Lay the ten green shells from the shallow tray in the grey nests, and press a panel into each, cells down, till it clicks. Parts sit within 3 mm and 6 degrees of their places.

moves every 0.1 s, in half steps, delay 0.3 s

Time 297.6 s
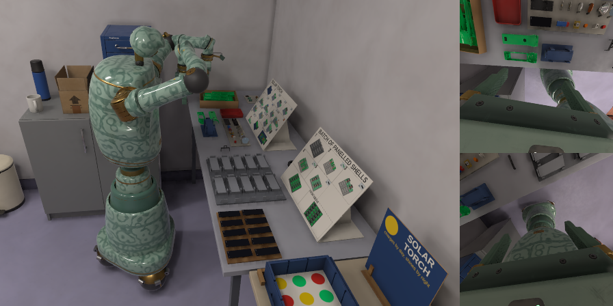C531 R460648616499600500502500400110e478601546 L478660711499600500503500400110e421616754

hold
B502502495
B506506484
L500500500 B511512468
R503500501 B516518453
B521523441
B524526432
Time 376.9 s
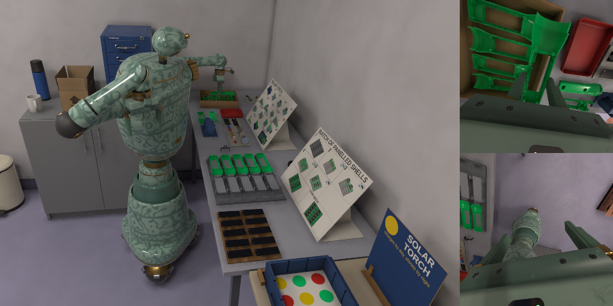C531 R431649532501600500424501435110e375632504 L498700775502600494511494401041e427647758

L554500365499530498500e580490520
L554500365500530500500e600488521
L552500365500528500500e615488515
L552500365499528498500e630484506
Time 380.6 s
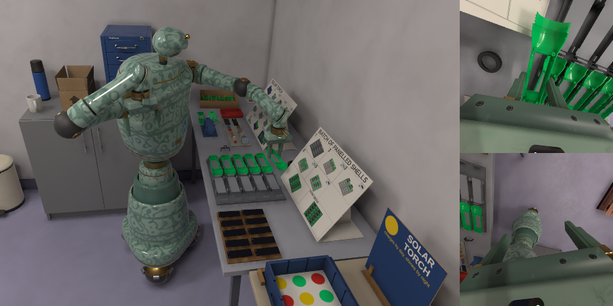C531 R430648530501600500423500436110e374632503 L566706588500600499404499470041e527642650

B514484475
B509491486
hold
hold
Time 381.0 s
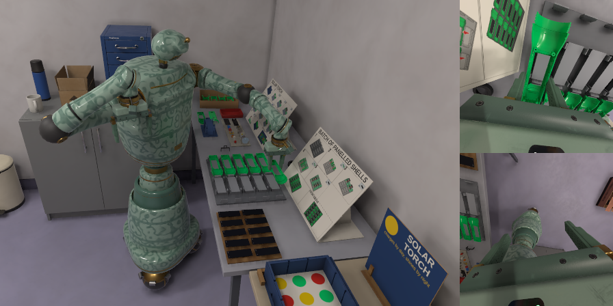C531 R423649517501600500417501444110e366632497 L564706563500600500402500479041e531642630

hold
hold
hold
hold
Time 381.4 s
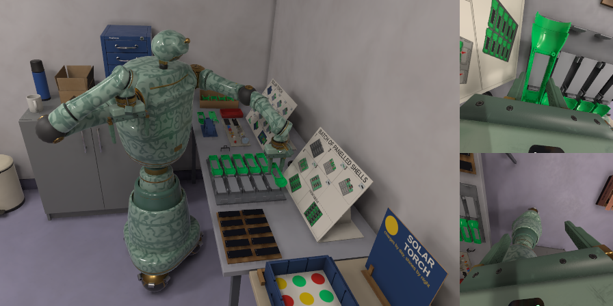C531 R422648516501600500417501445110e363632495 L564706560500600500402500480041e532642624

L499500503
L497512499
L496524495499500503500
L493526494
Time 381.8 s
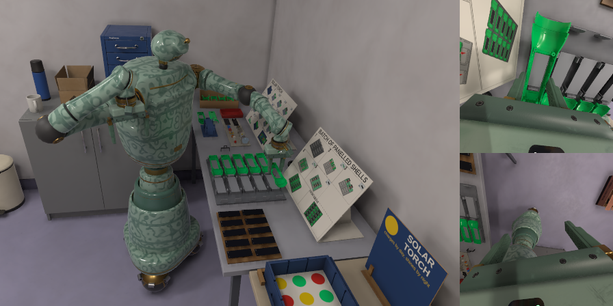C531 R422649515501600500417501445110e363632495 L564706560500600500402500481041e532642624

L494522496499498503500
L497514497
hold
hold
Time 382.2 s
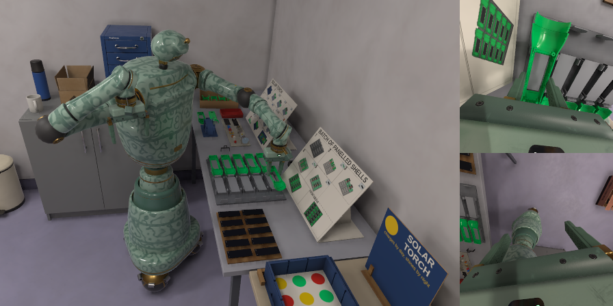C531 R422649515501600500417501445110e363632495 L563710559499600500402499481041e531644623

L500500500
hold
hold
hold
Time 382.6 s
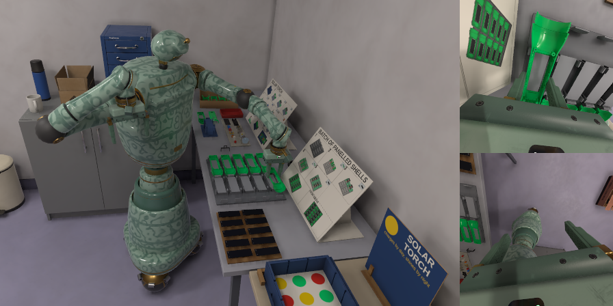C531 R422649515501600500417501445110e363632495 L563712559498600500402498480041e530646622

hold
L499500503
L499502503
L499508503
L499516503
L500520500
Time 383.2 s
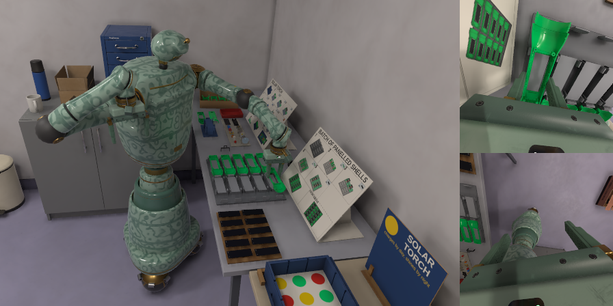C531 R422649515501600500417501445110e363632495 L563712559498600500402498480041e530646622

L500520500
L500516500
L501512502
hold
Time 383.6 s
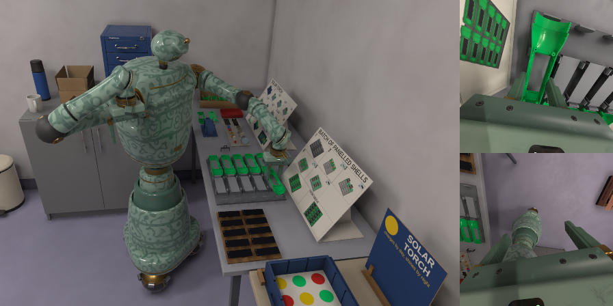C531 R422649515501600500417501445110e363632495 L563716559498600500402498480041e529648621

L498502501
hold
hold
hold
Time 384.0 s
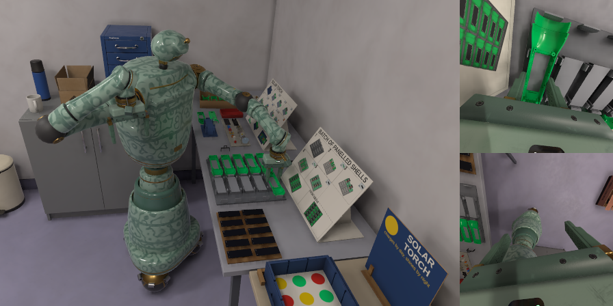C531 R422649515501600500417501445110e363632495 L563718559498600500402498480041e528649621

L500498500500500500510
L500498500500500500508
hold
hold
L500494500
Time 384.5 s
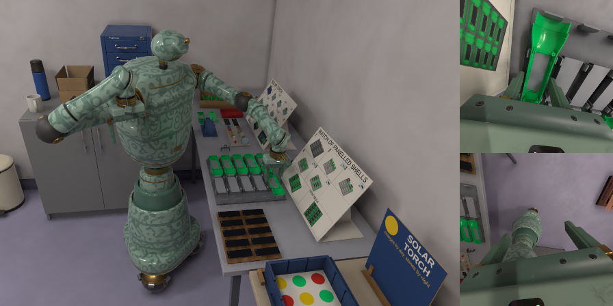C531 R422649515501600500417501445110e363632495 L563718559498600500402498480051e528649621

L501482502
L501466502
L501450502
L496436510
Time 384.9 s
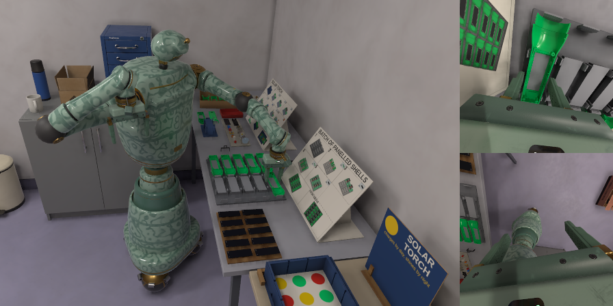C531 R422649515501600500417501445110e363632495 L563717559498600500402498480049e528649621

L493426529
L487438562500502500500e551454589
L478462598e555462625
L471486623500502500500e546476646
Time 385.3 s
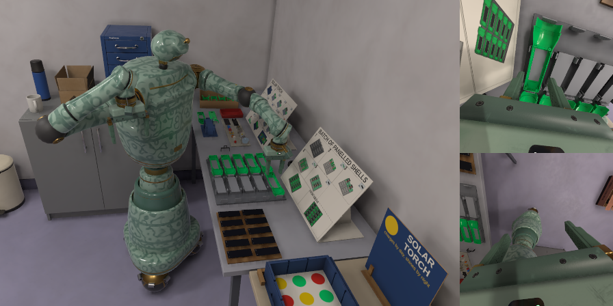C531 R422649515501600500417501445110e363632495 L563706560498600500402498480049e532644624

L467496633
L464498637499502503500
L464500637
L464502637501502502500
